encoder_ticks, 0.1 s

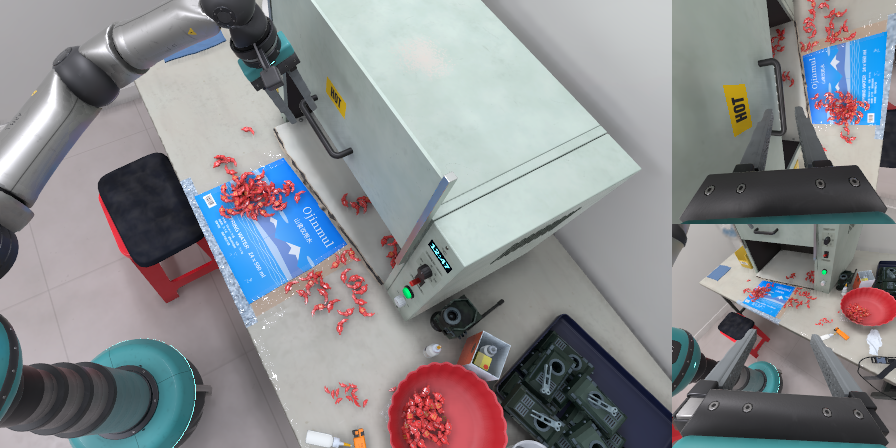R joints 69 47 -35 98 -63 90 -15, 402 -86 1163, -1 80 -60, 93 -21 -29, 80. L joints 88 91 -57 79 -98 97 -61, 347 579 1121, 38 12 -92, -67 -66 -36, 32. Torso joints 240. Camera 507 121 1699, -6 41 -91, 96 28 6
2836,2581,1652,3159,1330,3074,1876,80,3054,3080,1397,2945,934,3155,1349,32,240

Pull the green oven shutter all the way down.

2836,2581,1652,3159,1330,3074,1876,80,3010,3074,1363,2928,945,3077,1350,32,240
